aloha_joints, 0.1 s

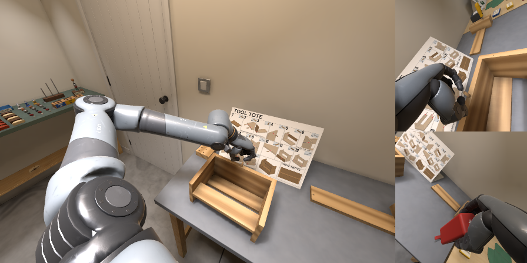R joints 6 66 21 122 79 -88 4, 500 -384 314, 0 0 -100, 92 39 0, 35, tips 7 20 122, 26 71 124, 6 71 124, -14 43 56. L joints 49 89 -61 125 71 -39 22, 551 231 180, 3 0 -100, -82 57 -3, 4, tips 17 -32 107, 25 -61 109, 6 -44 75, -13 -40 66. Torso joints 755. Base. Head 44 36. Camera 114 60 645, 58 56 -59, 69 -72 0
[0.859, 1.561, -1.062, 2.186, 1.234, -0.677, 0.390, 0.04, 0.017, -0.032, 0.107, 0.025, -0.061, 0.109, 0.006, -0.044, 0.075, -0.013, -0.040, 0.066, 0.109, 1.160, 0.366, 2.124, 1.384, -1.533, 0.068, 0.36, 0.007, 0.020, 0.122, 0.026, 0.071, 0.124, 0.006, 0.071, 0.124, -0.014, 0.043, 0.056, 0.755, 0.000, 0.000, 0.000, 0.764, 0.632]

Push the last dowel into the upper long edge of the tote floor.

[0.857, 1.573, -1.064, 2.188, 1.268, -0.685, 0.368, 0.04, 0.018, -0.032, 0.107, 0.025, -0.060, 0.109, 0.006, -0.044, 0.074, -0.013, -0.040, 0.067, 0.111, 1.162, 0.365, 2.124, 1.385, -1.534, 0.070, 0.21, 0.017, 0.061, 0.108, 0.024, 0.049, 0.117, 0.006, 0.050, 0.113, -0.013, 0.043, 0.057, 0.755, 0.000, 0.000, 0.000, 0.763, 0.632]
